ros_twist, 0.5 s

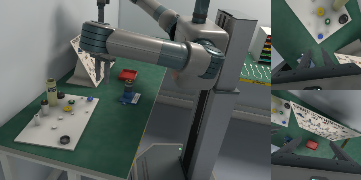R 507 -362 327, 0 0 -100, 0 -100 0, 128. L 483 -38 126, 0 0 -100, 77 -64 0, 45. Camera 440 1066 701, -10 -87 -49, -99 7 8

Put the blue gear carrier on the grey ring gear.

right_twist: {linear: {x: 0.000, y: 0.000, z: 0.000}, angular: {x: 0.00, y: 0.00, z: 0.00}}
right_gripper: {position: 0.128}
left_twist: {linear: {x: 0.085, y: 0.026, z: -0.112}, angular: {x: -0.01, y: 0.00, z: 0.00}}
left_gripper: {position: 0.042}
